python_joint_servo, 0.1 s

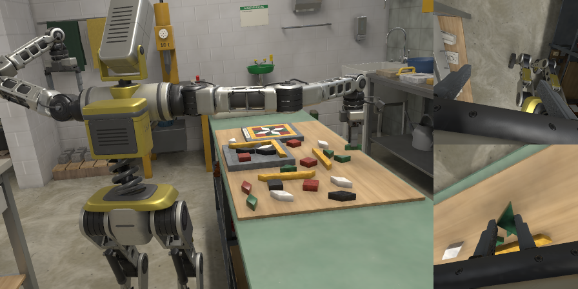R joints 91 104 -90 55 -91 91 41, 169 -749 944, 0 -1 -100, -100 2 0, 29. L joints 169 72 -129 114 -54 116 -137, 281 339 1179, 0 0 -100, 0 -100 0, 110. Torso joints 396. Base. Camera -1105 -437 1368, 94 13 -31, 11 -99 -8
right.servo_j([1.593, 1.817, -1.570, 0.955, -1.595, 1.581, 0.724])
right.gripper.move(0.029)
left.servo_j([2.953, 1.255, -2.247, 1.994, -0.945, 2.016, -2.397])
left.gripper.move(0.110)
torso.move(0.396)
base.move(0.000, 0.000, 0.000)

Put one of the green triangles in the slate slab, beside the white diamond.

right.servo_j([1.637, 1.875, -1.590, 1.128, -1.607, 1.603, 0.674])
right.gripper.move(0.019)
left.servo_j([2.951, 1.263, -2.250, 2.004, -0.951, 2.011, -2.395])
torso.move(0.400)
